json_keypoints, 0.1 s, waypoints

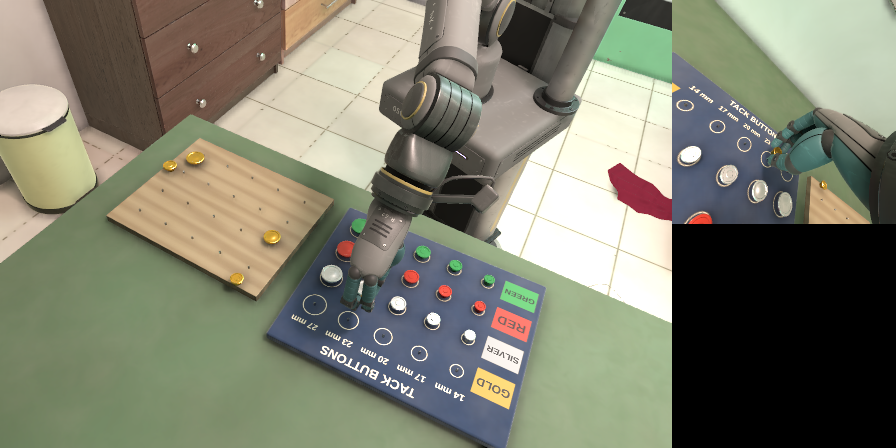R 598 282 66, 3 1 -100, 98 22 3, 8, tips 12 28 105, 20 48 105, 5 50 105. Base. Camera 863 470 553, -48 -45 -75, -74 66 7
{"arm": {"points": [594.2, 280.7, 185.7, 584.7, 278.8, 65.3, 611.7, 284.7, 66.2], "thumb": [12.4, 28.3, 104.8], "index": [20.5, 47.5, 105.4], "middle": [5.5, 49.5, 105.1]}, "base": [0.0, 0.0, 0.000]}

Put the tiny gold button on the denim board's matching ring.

{"arm": {"points": [563.9, 378.3, 180.7, 558.8, 375.7, 60.4, 576.9, 384.2, 61.2], "thumb": [13.4, 33.2, 103.6], "index": [19.7, 44.4, 104.3], "middle": [5.4, 47.5, 104.2]}, "base": [-0.7, 0.4, 0.000]}
